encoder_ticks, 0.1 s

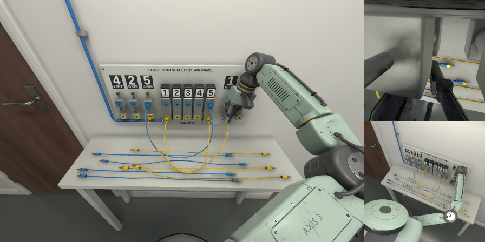R joints 69 101 -75 80 111 -101 16, 737 -208 186, 4 23 -97, 3 -97 -22, 12. Torso joints 597. Base. Head 0 38. Camera 243 0 560, 79 0 -61, 0 -100 0
2828,3202,1199,2957,3314,897,2230,12,597,0,0,2048,2048,2479

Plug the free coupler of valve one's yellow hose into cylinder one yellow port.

2828,3203,1199,2957,3317,892,2231,23,597,0,0,2048,2048,2479
